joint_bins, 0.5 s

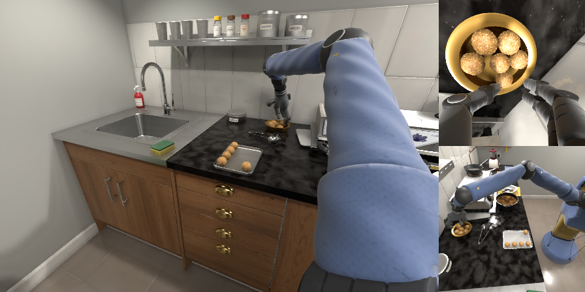R joints -38 126 2 53 -64 21 116, 673 -1105 59, 3 -45 -89, 80 -52 29, 44, tips 0 -34 177, 15 33 178, -15 33 179. Torso joints 414. Base. Head -43 26. Camera 122 -72 421, 66 -61 -44, -68 -73 0

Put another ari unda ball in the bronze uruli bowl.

124 131 129 121 127 133 126 75 128 128 128 128 128 128 128 128 128 128 128 128 128 128 128
